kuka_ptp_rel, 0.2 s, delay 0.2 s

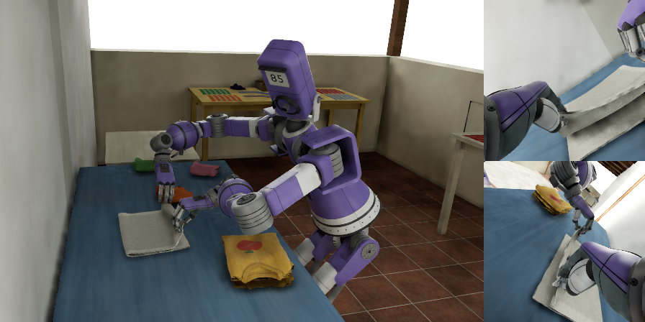R joints 106 55 -82 89 115 -66 -69, 520 -195 871, 6 0 -100, -6 100 0, 0, tips 17 41 123, 23 56 125, 4 56 126, -13 50 122. L joints 102 29 -101 126 4 -99 101, 505 29 870, 44 2 -90, -90 -6 -44, 0, tips 11 -46 122, 19 -54 125, 3 -55 125, -13 -49 122. Torso joints 375. Base. Camera 689 1336 1560, -27 -91 -32, -96 27 5

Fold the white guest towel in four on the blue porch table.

R: PTP_REL {A1 1.74, A2 -1.00, A3 0.97, A4 -1.34, A5 -0.13, A6 -1.72, A7 0.54}
L: PTP_REL {A1 1.97, A2 0.26, A3 2.73, A4 -0.50, A5 4.45, A6 0.62, A7 -2.03}
